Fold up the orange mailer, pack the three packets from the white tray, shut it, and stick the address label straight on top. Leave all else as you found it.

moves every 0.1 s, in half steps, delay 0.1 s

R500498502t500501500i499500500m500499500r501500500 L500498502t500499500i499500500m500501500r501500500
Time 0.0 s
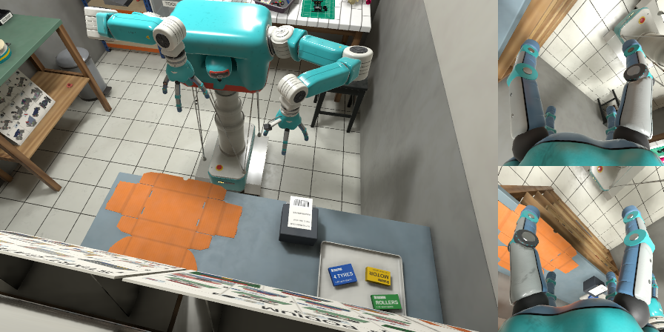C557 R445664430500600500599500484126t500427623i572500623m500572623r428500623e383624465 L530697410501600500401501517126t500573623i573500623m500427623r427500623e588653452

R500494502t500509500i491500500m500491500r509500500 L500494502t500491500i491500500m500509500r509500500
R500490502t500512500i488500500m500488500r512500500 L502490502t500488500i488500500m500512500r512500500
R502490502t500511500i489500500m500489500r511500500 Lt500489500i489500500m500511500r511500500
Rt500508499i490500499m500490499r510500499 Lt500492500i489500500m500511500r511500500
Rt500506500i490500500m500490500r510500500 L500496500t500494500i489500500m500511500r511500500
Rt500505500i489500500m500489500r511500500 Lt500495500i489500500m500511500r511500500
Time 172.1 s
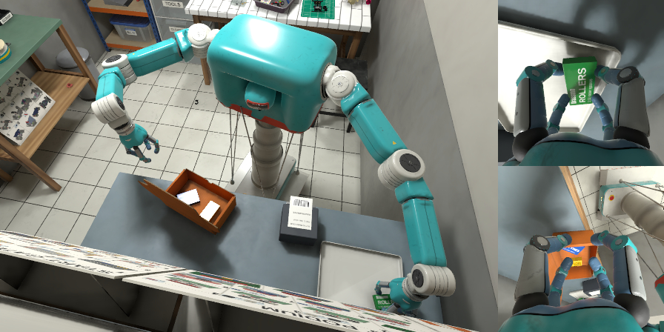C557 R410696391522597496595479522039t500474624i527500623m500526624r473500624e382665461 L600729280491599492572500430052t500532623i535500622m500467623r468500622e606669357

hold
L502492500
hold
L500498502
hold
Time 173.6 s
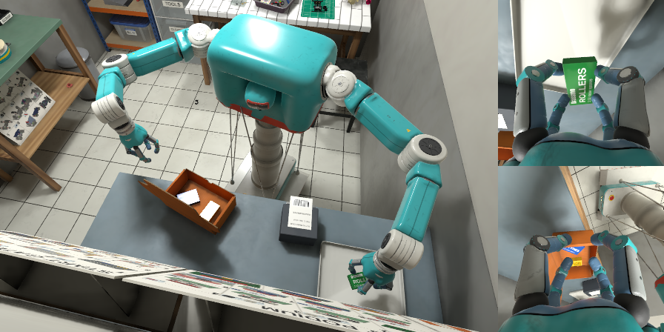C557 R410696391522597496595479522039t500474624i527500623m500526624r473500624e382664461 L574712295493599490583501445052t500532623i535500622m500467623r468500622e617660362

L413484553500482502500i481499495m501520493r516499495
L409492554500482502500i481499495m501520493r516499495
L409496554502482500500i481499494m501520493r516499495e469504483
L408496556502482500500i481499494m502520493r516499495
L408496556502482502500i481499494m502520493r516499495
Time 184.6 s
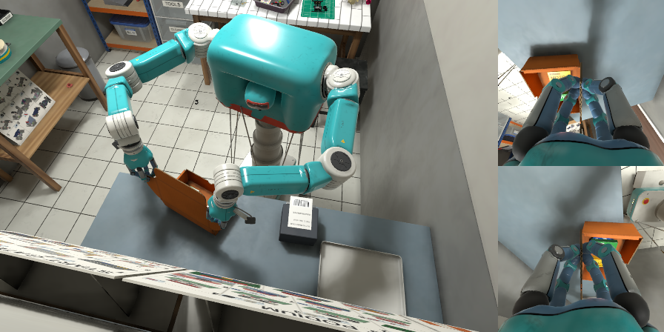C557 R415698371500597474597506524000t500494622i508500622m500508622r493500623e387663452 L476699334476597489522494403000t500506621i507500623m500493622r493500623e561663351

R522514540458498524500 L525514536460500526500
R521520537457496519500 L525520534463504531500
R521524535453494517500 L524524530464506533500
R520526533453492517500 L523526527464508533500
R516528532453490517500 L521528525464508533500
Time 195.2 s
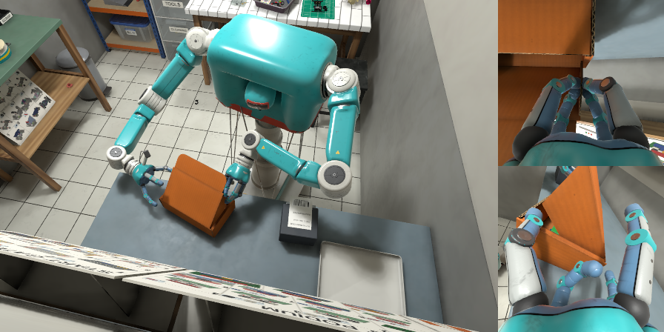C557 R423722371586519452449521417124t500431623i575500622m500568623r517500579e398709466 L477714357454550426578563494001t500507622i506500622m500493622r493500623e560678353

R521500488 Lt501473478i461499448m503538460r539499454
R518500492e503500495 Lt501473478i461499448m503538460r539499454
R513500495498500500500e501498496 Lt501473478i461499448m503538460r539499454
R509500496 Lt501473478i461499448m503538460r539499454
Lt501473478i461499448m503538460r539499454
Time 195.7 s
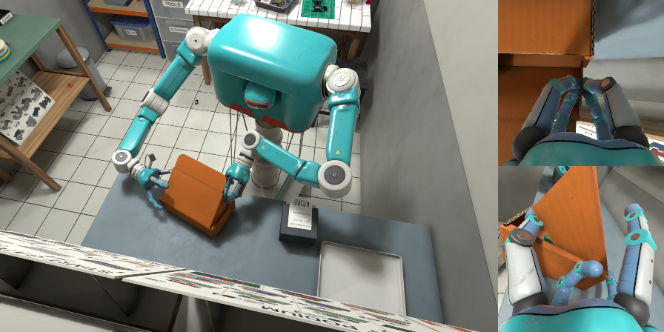C557 R428723368586517451449520417124t500431623i575500622m500568623r517500579e400709465 L477714357454550426578563494001t500507622i506500622m500493622r493500623e560678353

R504498501t500499500 Lt501473478i461499448m503538460r539499454
Rt500494498 Lt501473478i461499448m503538460r539499454
Rt500493498 Lt501473478i461499448m503538460r539499454
Rt500499500 Lt502473478i461499448m503538460r539499454
Rt500514501i496500500m500493500 Lt502473479i461499448m503538461r539499455
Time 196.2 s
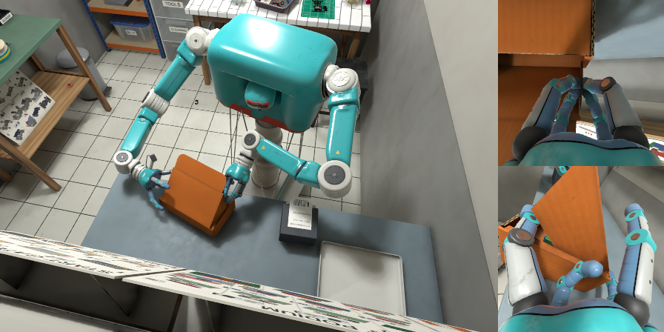C557 R428723368586517451449521417126t500425622i575500622m500568623r517500579e400709465 L477714357454550426578563494001t500507622i506500622m500493622r493500623e560678353

Ri491500502 Lt502473479i461499448m503538461r539499455
Ri490500502m500493500 Lt502473479i461499448m503538461r539499455
Rt500507500i489500503 Lt502473478i461499447m503538460r539499454
Rt500504500i490500502 Lt502474478i461499447m503538460r539499454
Rt500500501i491500501 Lt502474478i461499447m503538460r539499454
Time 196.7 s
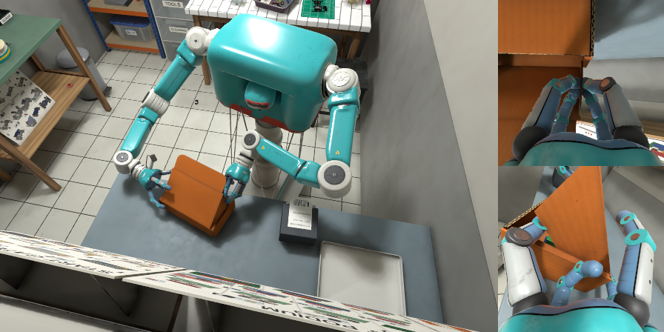C557 R428723368586517451449521417105t500442623i562500625m500560623r517500579e400709465 L477714357454550426578563494001t500507622i506500622m500493622r493500623e560678353

Rt500494501i493500500 Lt502474478i461499447m503538460r539499454
Rt500492500i494500499 Lt502474479i461499447m503538460r539499454
Rt500490499i494500499 Lt502474479i461499447m503538460r539499454
Rt500501500i494500499 Lt502474479i461499447m503538460r539499454
Rt500506500i495500499 Lt502474479i461499447m503538460r539499454
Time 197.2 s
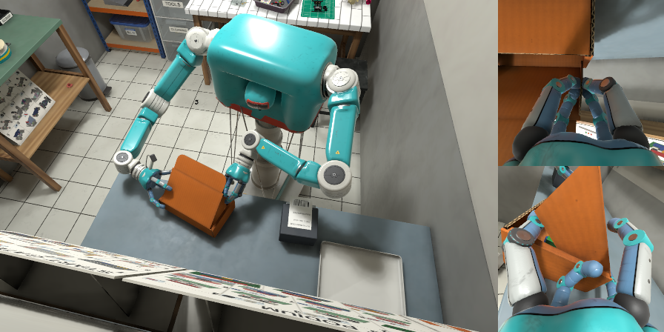C557 R428723368586517451449521417114t500432623i552500624m500560623r517500579e400709465 L477714357454550426578563494001t500507622i506500622m500493622r493500623e560678353

Rt500508500i496500499 Lt502474479i461499447m503538460r539499454
Ri497500499 Lt502474479i461499447m503538460r539499454
Rt500502499i496500498 Lt502474479i461499447m503538460r539499454
Rt500499500i495500498 Lt501486491i473499477m502523483r525499481
Rt500496500i494500498 L502496500t500501500i499500500m500501500r501500500
Rt500494500i493500499 L500496498t500502500i501500500m500499500r499500500
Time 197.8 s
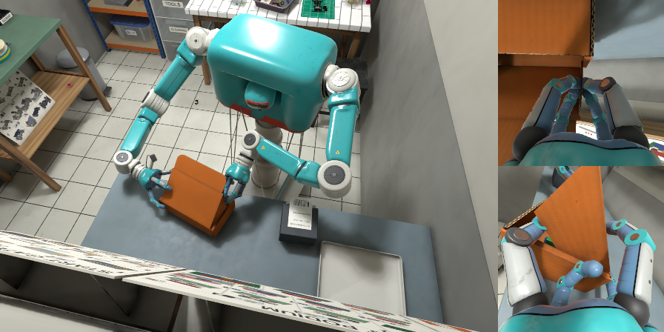C557 R428723368586517451449521417108t500439623i548500622m500560623r517500579e400709465 L477714357454550426578563494001t500508622i507500622m500493623r493500623e560678353

Rt500493500i494500500 Lt500502500i503500500m500497500r497500500
Ri494500501 L500496498498500500500t500503499i503500499m500497499r496500499
Rt500502501i495500503 Lt500508500i509500500m500491500r491500500
Rt500508500i497500503 L500496498t500519500i519500500m500481499r480500499
Ri498500503 L500496498t500523500i525500500m500474499r476500500
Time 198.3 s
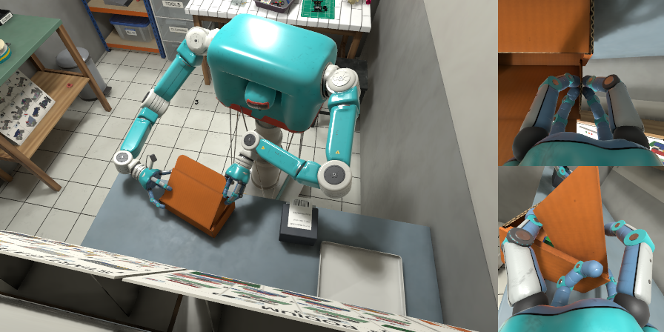C557 R428723368586517451449521417113t500433623i547500624m500560623r517500579e400709465 L477714356455549426578562494015t500515622i513500622m500486623r486500623e560677353

Rt500508499i499500501 L500496498500502498500t500517500i519500500m500481500r482500500
Lt500508501i511500501m500490501
Rt500502500i498500497 L502494502t500502501
Rt500496501i502500497 L503492505
Ri505500496 L508486512502500498500
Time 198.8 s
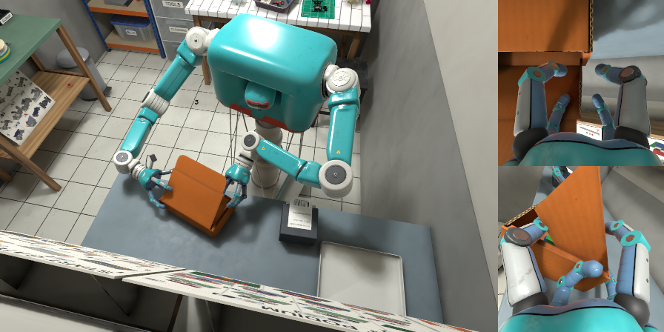C557 R428723368586517451449521417105t500441622i548500624m500560623r517500579e400709465 L478713355454550426579561493055t500534623i534500623m500466623r466500623e560677353

Rt500496502i503500496 L512480521505500497500
Rt500497501i500500499 L515476526507500495500
Rt500502500i498500501 L519476527510500494500e497482497
Rt500504499i497500502 L522480521510500494500
Ri498500502 L524484511508502493500
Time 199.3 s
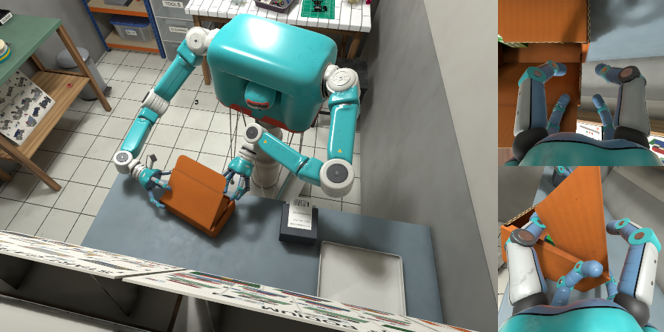C557 R428723368586517451449521417108t500438624i550500622m500560623r517500579e400709465 L482708361457557430581558497055t500534623i535500623m500466623r466500623e561673352

L529488496503504495500
Ri498500502 L537496479499504496500
Rt500498500i497500502 L540498468495506493500
Rt500495500i496500502 L534494464492514488500
Rt500492499i495500500 L523488468490524479500
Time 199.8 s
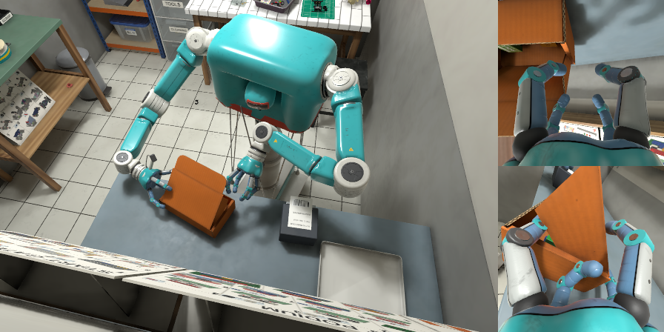C557 R428723368586517451449520417108t500439623i549500624m500560623r517500579e400709465 L490707357457559432584553492055t500534623i535500623m500466623r466500623e574669350

Rt500497500i495500499 L510480473488532471500
Rt500504500i495500498 L500472480488538463500e521432496
Rt500507500i497500497 L496468483488542459500e512430501
Ri498500497 L493468484488542459500e510436502
Rt500504500 L495470485486542458500e505438505
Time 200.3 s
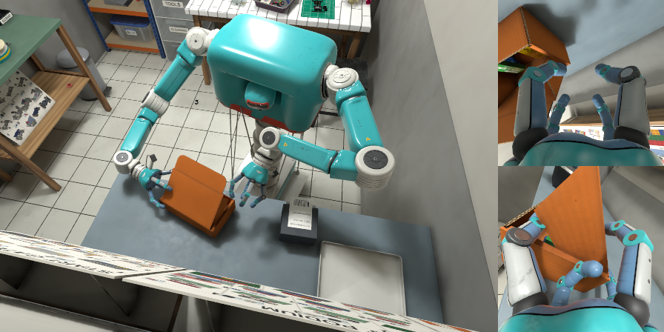C557 R428723368586517451449521417108t500438623i547500622m500560623r517500579e400709465 L492701350455566440588522458055t500534623i535500623m500466623r466500623e580652350

Rt500501501i499500500 L495470487486542458500
Rt500499502i499500502 L493468486488544459500
Rt500496501i498500503 L493468484488542459500
Rt500494501i496500504 L495470485486542458500
Rt500494499 L490470488486542458500
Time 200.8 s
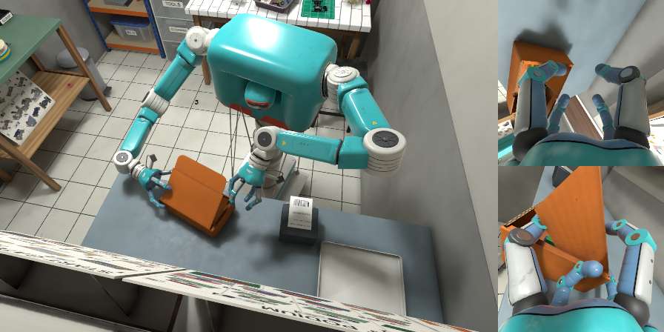C557 R428723368586517451449521417111t500436624i548500624m500560623r517500579e400709465 L490693345462578449561480424055t500534623i535500623m500466623r466500623e578638352

Rt500501499i496500502 L488470491488540461500
Rt500506499i496500500 L478470499491534467500
Rt500507500i497500498 L459468512492526478500
Ri502500497 L441468526493516486500
Rt500503500i506500496 L426470539
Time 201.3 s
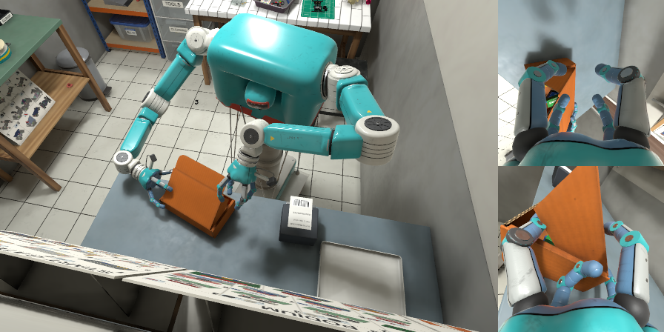C557 R428723368586517451449521417108t500439623i548500624m500560623r517500579e400709465 L481686346470582452530461413055t500534623i535500623m500466623r466500623e566630354

Rt500501500i506500496 L420474548e411484524
Rt500498500i503500497 L423484553497500503500
Rt500499500i499500501 L427492556495500503500
R500494500500500500500t500501500i496500502 L428498558495500503500
L430502561
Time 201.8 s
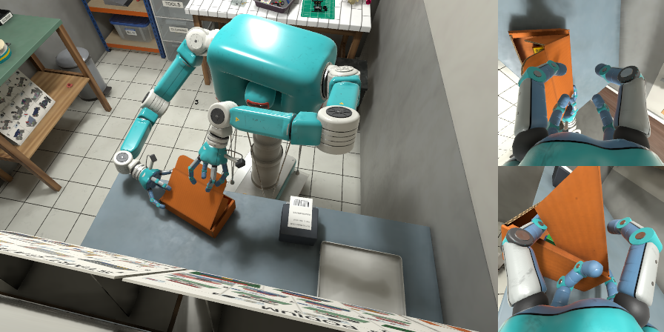C557 R428723368586517451449521417108t500439623i552500621m500560623r517500579e400709465 L461683359469581450530459414055t500534623i535500623m500466623r466500623e543628361

L434504559497500503500
Rt500499500 L442504553495500503500
Rt500496500 L449502546
Rt500493500i498500501 L467500532e461502528
Rt500497500i498500502 L487498514500500502500e485496513
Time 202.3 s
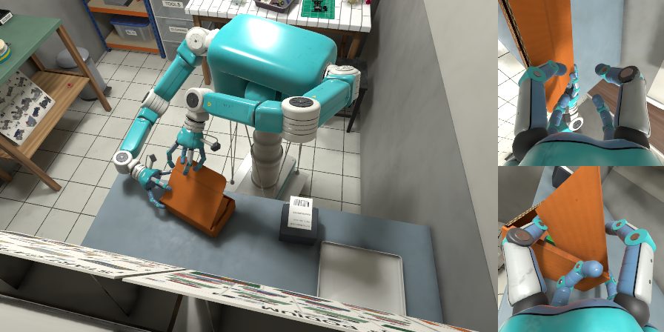C557 R428723368586517451449521417110t500437623i549500623m500560623r517500579e400709465 L444684373468579448531456415055t500534623i535500623m500466623r466500623e526630371

Rt500503500i498500501
L502498500
R502498502t500504500
Rt500503500i498500499 L505502505
Ri498500498 L512508511498500502500
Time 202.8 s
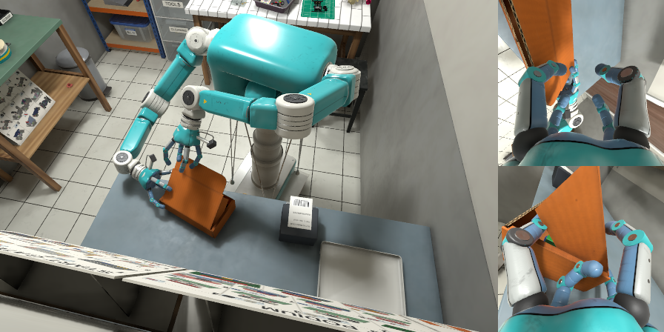C557 R428723368586517451449521417107t500439623i548500624m500560623r517500579e400709465 L444684373468579448531457415055t500534623i535500623m500466623r466500623e526630371

Rt500501500i497500498 L515514514495500503500
Rt500497500i497500498 L515516517495500503500
Rt500493500i497500499 L514516519496500501500
Rt500490499i497500501 L512518521496500501500
Rt500491499i498500502 L510520519495500503500
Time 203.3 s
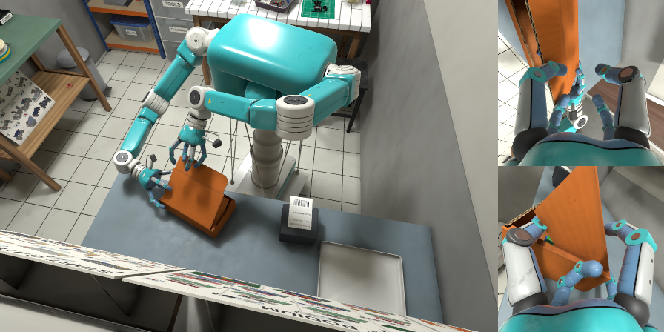C557 R428723368586517451449521417111t500436623i547500622m500560623r517500579e400709465 L447689377466576445532454417055t500534623i534500623m500466623r466500623e526631371

Ri498500503 L509522516495500505500
Rt500501500i499500503 L510524512495500503500i501500499
L508524510493500503500m500499500
L505526507493500503500
Rt500515500i501500497m500497500 L501528504i501500500m500498500
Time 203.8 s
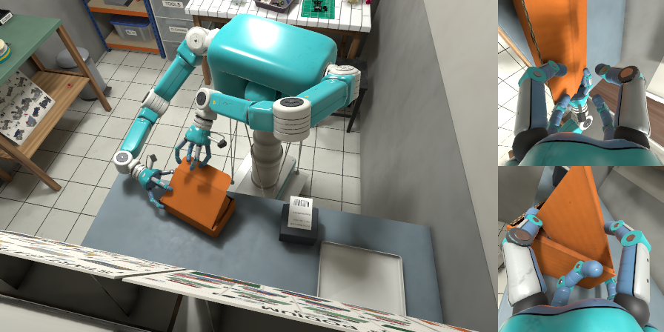C557 R428723368586517451449520417116t500432623i548500625m500561623r517500579e400709465 L449695380463572441534451420053t500534623i533500622m500468623r466500623e524633371

Rt500519499i505500496m500495500 L500528500498500502500
Rt500520498i508500495m500493501 L498528498i502500501m500496501
Rt500515499i504500496m500488502 L497526495498500500500m500495501
Rt500506502i499500499m500482503 L495524493m500494502
Rt500502504i495500502m500479503 L496522491i505500502
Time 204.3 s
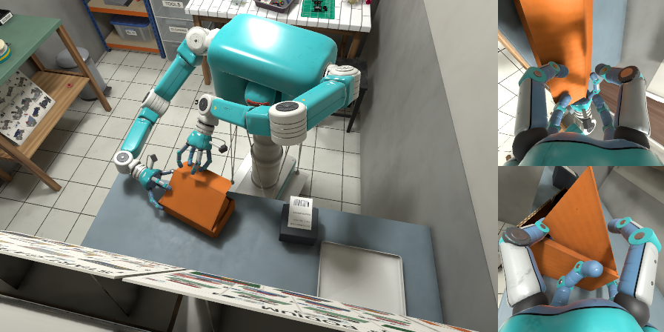C557 R428723368586517451449520416107t500446621i554500620m500567621r517500579e400709465 L448701379463571440534450420052t500534623i532500622m500469622r466500623e523637371

L494520489m500493502
L493516486i506500502
L491516484m500493502
L489514483m500494501
L489512483i506500502
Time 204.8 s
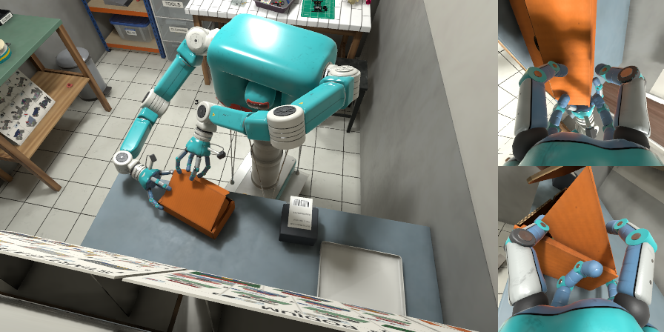C557 R427723368586517451449520417110t500442624i550500622m500565622r517500579e400709464 L447705376463571440534450420057t500534623i533500623m500464624r466500623e522640371

L491508486
Lm500502499
Rt500496498i495500501 Li502500501m500504499
Rt500490496i493500501 Li501500500m500504499
Rt500486495i491500502 Li499500500m500503500
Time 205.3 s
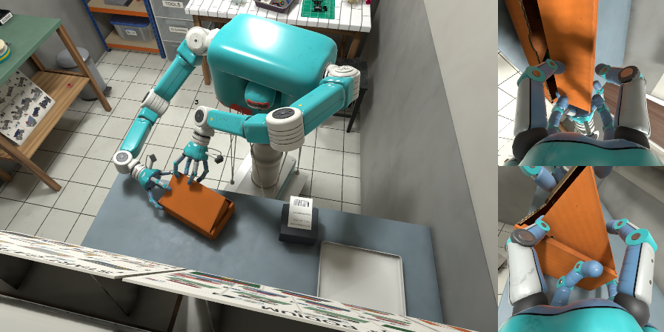C557 R427723368585517451448521417110t500440624i550500623m500563622r517500579e400709465 L445707374463571440534450420058t500534623i538500624m500463623r466500623e522641371

Rt500487496i490500502m500483502 Lm500503500
Rt500492498i492500501m500484501 Li497500499m500503500
Rt500505502i495500499m500485501 Li497500499m500503500
Lm500504500
hold
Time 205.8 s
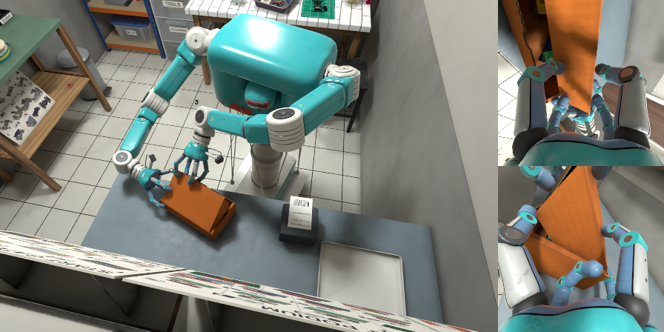C557 R427723368586517451448521417114t500429620i543500624m500556624r517500579e400709464 L445707374463571440533450420057t500534623i535500623m500464623r466500623e522641371

R501500504500496500500t500514503i506500499
R497498505500494500500t500519504i510500498
R494498507500490500500t500521504i513500497
R490496508500484500500i505500499
R487496505502482500500t500508502i498500500
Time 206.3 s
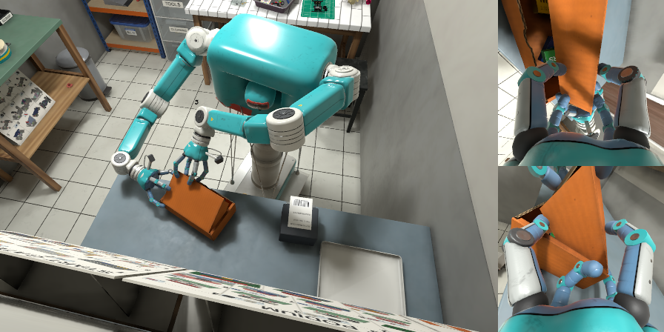C557 R426723369589516458455520413097t500446625i554500622m500556624r517500579e400707461 L445707374462571440534450420055t500535624i535500623m500466623r465500623e522641371

R487496505502482500500t500497501
R493496505500486500500 L502506498t500498499
R499498504t500491497i497500501 L504514501
L503522503
L503524505
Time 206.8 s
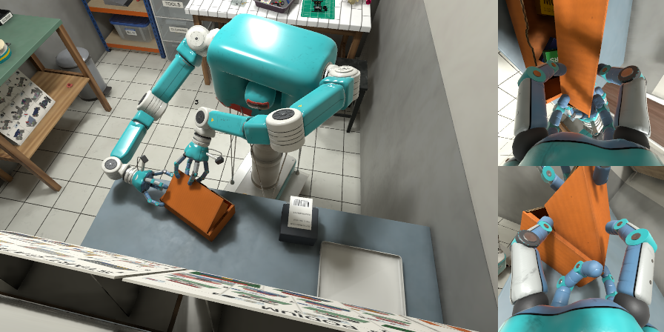C557 R424722369593516466463521409097t500442625i549500623m500552624r517500579e401702454 L446709375463571440533450420055t500534623i535500623m500466623r465500623e522643371

L503522503t500499500
L503520503m500502501e493510505
L503520503e493510505
L502518502e495510503
L505512505
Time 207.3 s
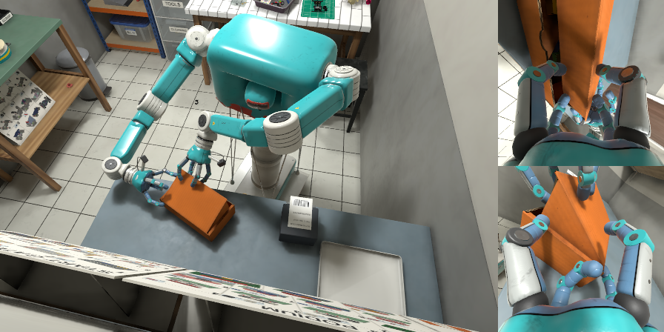C557 R424722369593516466463521409098t500440623i548500623m500552624r517500579e401702454 L447716376463571440533450420054t500534623i535500623m500466624r465500623e520646371

L508502512t500499501m500501500
R497496505 L511494517m500502499
R490494510 L514486521
R481490512 L513476517
R477486513502502502500 L508464512
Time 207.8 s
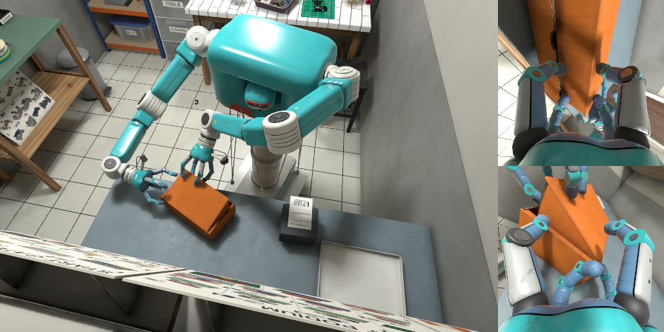C557 R422722371593516467464521409092t500440623i548500623m500546625r517500579e400702455 L449715380463571440533450420055t500535624i535500623m500466624r465500623e520644372

R477482511505502507500 L506456499504500499500t500500499m500500499
R482480506508504512500 L508458483510502494500m500499500
R487476501511506517500 L510466465514502491500
R492472498511508523500 L512478452521502486500
R495470497513508525500 L515486450524502485500m500499500
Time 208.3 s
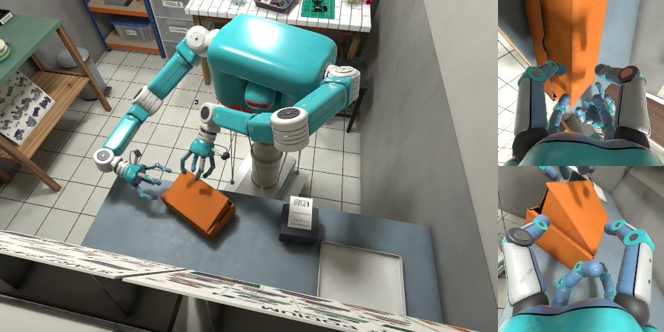C557 R417717372589529465458523412090t500440623i548500623m500543625r517500579e394698460 L452706375466578447530455416054t500534623i535500623m500467623r465500623e528639366

R495470495515508528500 L514490454521502488500
R495470495515510526500 L510494472514502493500
R493470494515510526500
R495474497513508523500e482458498
R497476497512506521500
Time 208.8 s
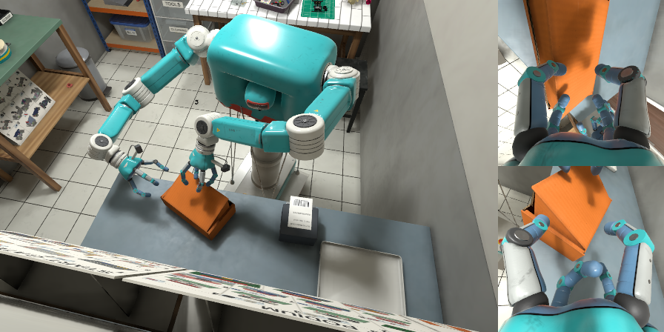C557 R415710370575555463445522420090t500440623i548500623m500543625r517500579e388688461 L454704367472587458526465410055t500534623i535500623m500466623r465500623e534639363

R498484500507504514500
R500492500
hold
hold
hold
L498504500500504500500
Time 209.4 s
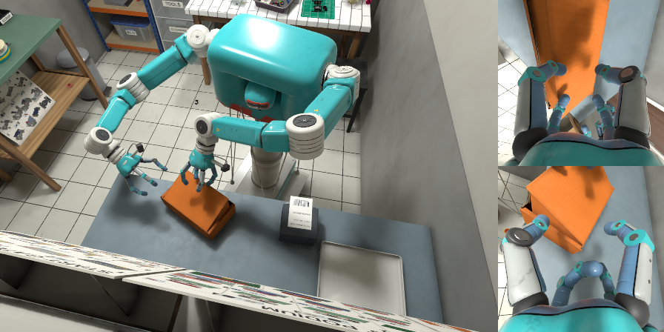C557 R414708370570562464441521422090t500440623i548500623m500543625r517500579e387685460 L454705367472586458526465410055t500534623i535500623m500466623r465500623e534639363

L498514500500508498500
L498522498500510498500
L498526500500508500500
L500528502500506500500
L502528502
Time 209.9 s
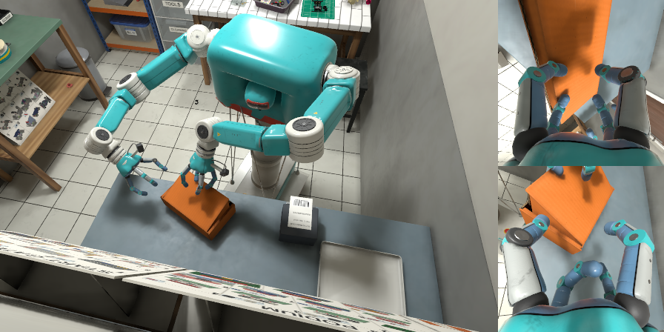C557 R415708370570562464441521422090t500440623i548500623m500543625r517500579e387685460 L453710367470587460519465408054t500534623i534500623m500466623r465500623e534643362

L503526503
L503524503
L502522500m500499501
L502520500i502500501
L500516500
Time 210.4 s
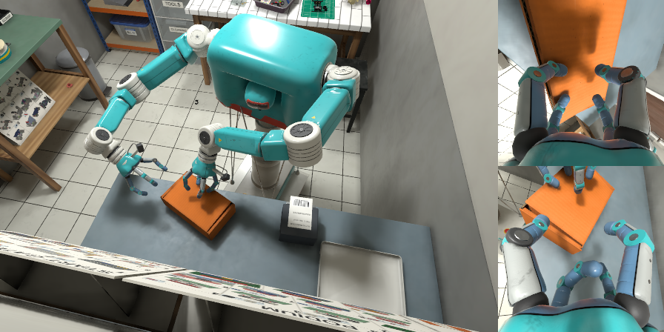C557 R415708370570562464441521422090t500440623i548500623m500543625r517500579e387685460 L454717367470587461519465408054t500534623i534500623m500466623r465500623e533647362

L500512500e493504503
L502510500
L502508500
hold
L500508500m500498500
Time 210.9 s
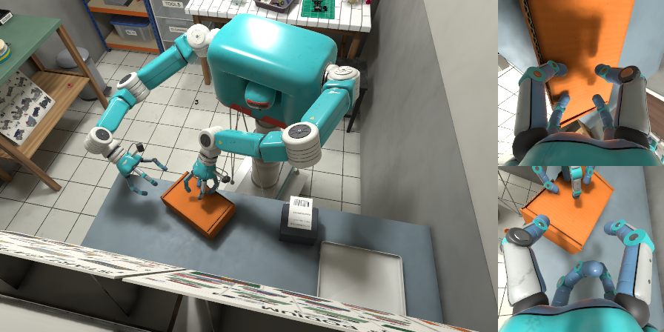C557 R415708370570562464441521422090t500440623i548500623m500543625r517500579e387685460 L454719367470587461519465408054t500534623i534500623m500466623r465500623e533647362

hold
Lm500498501
L500506500i502500501
L502496502
L504482501m500497501
L511464498i502500501
L520452494i500500499m500500499
L538452484i499500499
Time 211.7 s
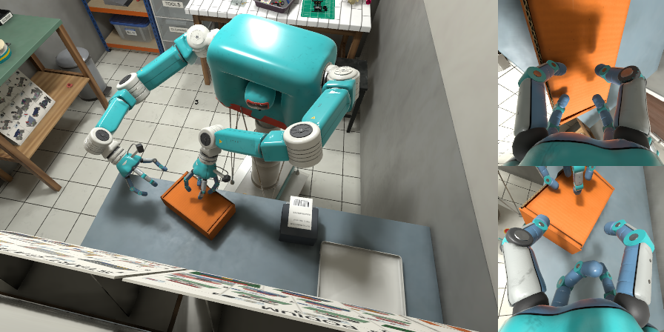C557 R415708370570562464441521422090t500440623i548500623m500543625r517500579e387685460 L455714367470587461519465408056t500534623i535500624m500464624r465500623e536643361

L553456473
L553462473m500501500
L545468479
L527480489
L509492496
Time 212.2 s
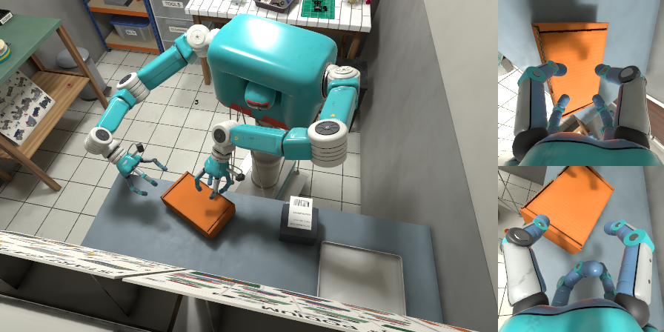C557 R415708370570562464441521422090t500440623i548500623m500543625r517500579e387685460 L468704361470587461519465408055t500534623i534500623m500466623r465500623e549637356

hold
hold
B500500501
B500500508
B500500521
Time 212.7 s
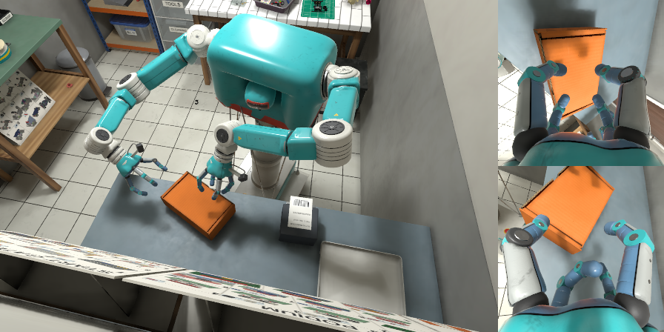C557 R415708369570562464441521422090t500440623i548500623m500543625r517500579e387685460 L468704360470587461519465408055t500534623i534500623m500466623r465500623e550637356

R504496501 B500500537
L504498501 B500502549
R502498498 B500503558
B500505565
B500507568
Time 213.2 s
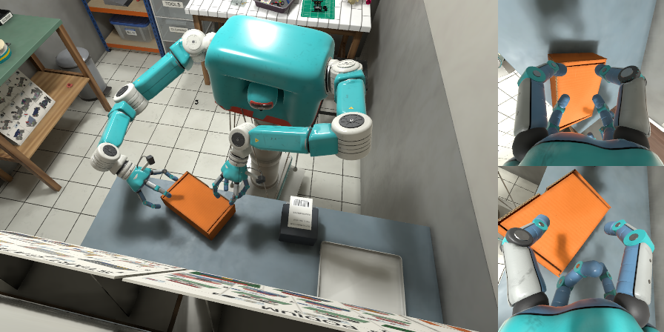C557 R432708354575562476455521413090t500440623i548500623m500543625r517500579e390685435 L486704354477587456534465413055t500534623i534500623m500466623r465500623e569637365

L502496500 B500510567
B500513563
B500515556
B500518545
B499520534
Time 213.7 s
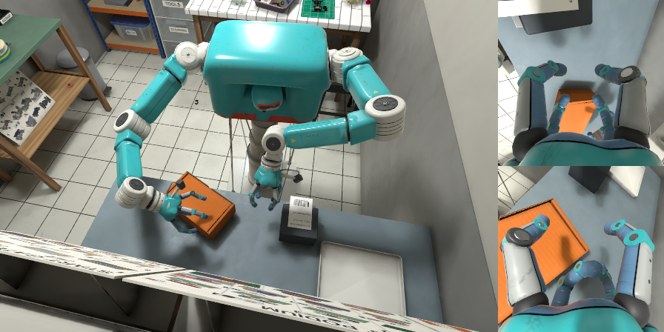C557 R461708336578562495478521405090t500440623i548500623m500543625r517500579e399685406 L513704349488587452554465424055t500534623i534500623m500466623r465500623e590637379

L498498502 B499522522
R499496506500500500500 L497496505498500500500 B500523515
hold
hold
R498496502
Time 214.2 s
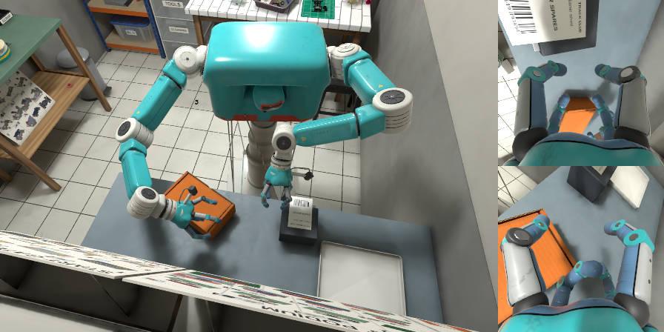C557 R466708334578562499482521404090t500440623i548500623m500543625r517500579e401685403 L518704350491587451558464427055t500534623i534500623m500466623r465500623e592637383

hold
hold
hold
hold
hold
